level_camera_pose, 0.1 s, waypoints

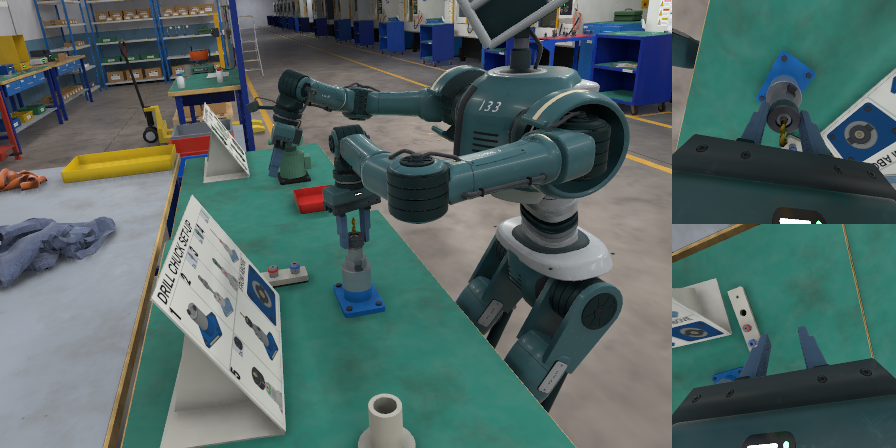R -180 363 1237, -34 94 -3, -12 -1 99, 40. L 7 457 1000, 1 100 0, -86 1 -52, 41. Base. Camera 1406, -3 39 92, 100 7 0
R455591559466594497488499599040 L502614500501600500414501448041 B500500500

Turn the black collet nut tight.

R455591559466594496487499599040 L502614500501600500415501448051
